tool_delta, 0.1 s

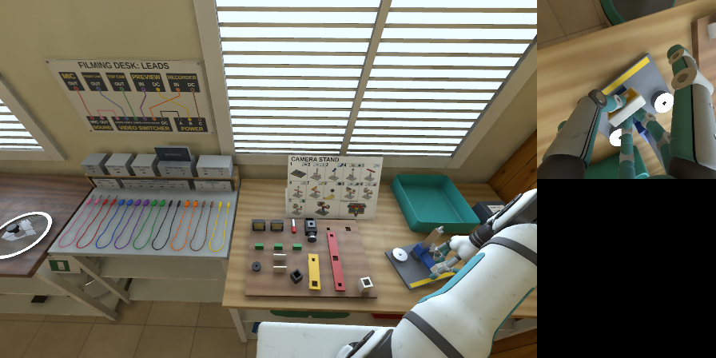R 637 834 382, -27 96 -5, -28 -3 96, 14, tips 0 -15 145, 89 -29 145, 8 13 145, -9 13 145, -98 -31 141. Base. Camera 1722, 0 71 70, 100 0 0

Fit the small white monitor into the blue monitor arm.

R498501505500500500486t500527480i500500500m491477484r509476483l498499499 B500500500
